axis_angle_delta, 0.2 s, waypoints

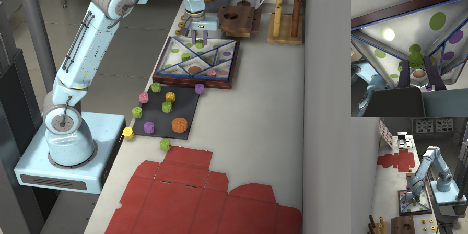R 426 356 69, 0 0 -100, 100 -1 0, 28. Camera 694 -1077 942, -19 75 -64, 98 20 -6

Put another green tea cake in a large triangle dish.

position: 0.0 0.0 -0.3; rotation: 0.93 -0.37 -0.04 0.2; gripper: 2.7
